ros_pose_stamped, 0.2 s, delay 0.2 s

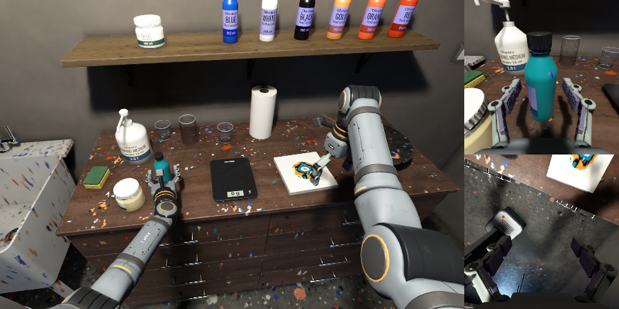R 654 -55 1130, 0 0 -100, 75 -66 0, 106. L 625 496 967, 79 59 -17, 60 -80 0, 78. Head 21 42. Camera 133 32 1622, 69 27 -67, 36 -93 0
right_pose: {position: {x: 0.6545, y: -0.0554, z: 1.1299}, orientation: {x: 0.912, y: 0.410, z: -0.002, w: 0.002}}
right_gripper: {position: 0.1060}
left_pose: {position: {x: 0.6250, y: 0.4962, z: 0.9675}, orientation: {x: -0.727, y: -0.240, z: -0.610, w: 0.204}}
left_gripper: {position: 0.0781}
head: {pan: 0.368, tilt: 0.734}

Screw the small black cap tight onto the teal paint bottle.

right_pose: {position: {x: 0.6547, y: -0.0553, z: 1.1299}, orientation: {x: 0.912, y: 0.410, z: -0.002, w: 0.002}}
left_pose: {position: {x: 0.6158, y: 0.4888, z: 0.9732}, orientation: {x: -0.728, y: -0.240, z: -0.609, w: 0.204}}
left_gripper: {position: 0.0908}
